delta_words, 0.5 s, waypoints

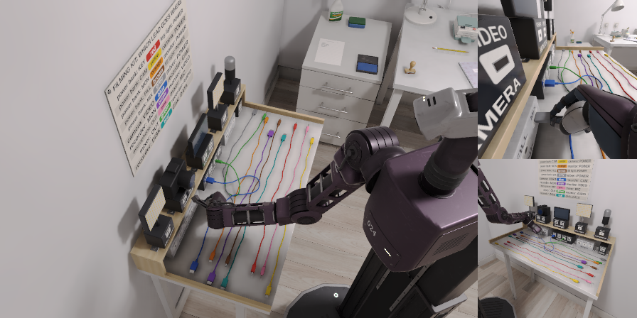R -117 1225 778, -55 78 28, 56 10 82, 0, tips 10 36 103, 18 48 106, 6 37 53, -8 36 47, -17 32 45. Base. Camera 2048, 0 78 62, 100 0 0

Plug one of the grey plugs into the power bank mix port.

R right 1 up 2 tipaway 0 open 22t504481501i493515497m500499509r500498508l500500503 B500500501
